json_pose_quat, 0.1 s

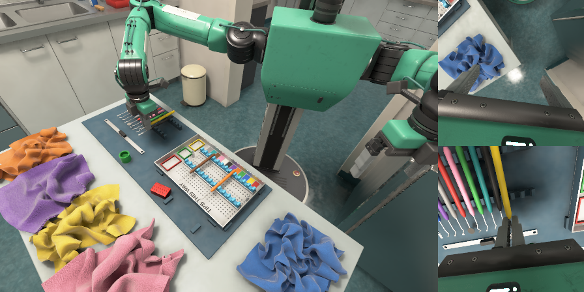R 364 -523 64, 0 0 -100, 51 86 0, 4. L 540 127 251, 0 1 -100, -25 97 1, 110. Base. Camera 883 -165 598, -67 -12 -73, -22 97 5
{"right": {"position": [0.364, -0.523, 0.064], "rotation": [0.000, 0.262, 0.965, 0.002], "gripper": 0.004}, "left": {"position": [0.540, 0.127, 0.251], "rotation": [0.002, 0.126, -0.992, -0.003], "gripper": 0.110}, "base": [0.000, 0.000, 0.000]}

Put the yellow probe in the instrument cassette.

{"right": {"position": [0.366, -0.521, 0.063], "rotation": [0.001, 0.262, 0.965, 0.001], "gripper": 0.005}}
